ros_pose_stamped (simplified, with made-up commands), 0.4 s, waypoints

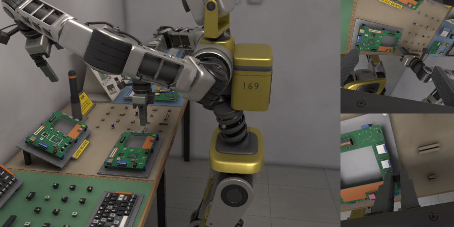R 312 -127 923, 0 0 -100, 0 -100 0, 11. L 475 180 1243, -9 -54 -83, 16 -84 52, 110. Base. Camera -37 1197 1569, 17 -90 -41, -98 -18 -2
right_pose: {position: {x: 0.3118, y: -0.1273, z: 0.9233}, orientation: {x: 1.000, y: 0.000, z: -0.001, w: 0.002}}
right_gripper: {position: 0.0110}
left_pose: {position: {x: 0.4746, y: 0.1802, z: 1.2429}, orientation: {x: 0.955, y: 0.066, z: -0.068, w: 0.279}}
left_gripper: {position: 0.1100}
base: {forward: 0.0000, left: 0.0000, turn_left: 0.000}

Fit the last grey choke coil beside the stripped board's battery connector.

right_pose: {position: {x: 0.2973, y: -0.0142, z: 0.9230}, orientation: {x: 1.000, y: 0.001, z: -0.001, w: -0.001}}
right_gripper: {position: 0.0080}
left_pose: {position: {x: 0.4745, y: 0.1804, z: 1.2429}, orientation: {x: 0.955, y: 0.066, z: -0.068, w: 0.280}}
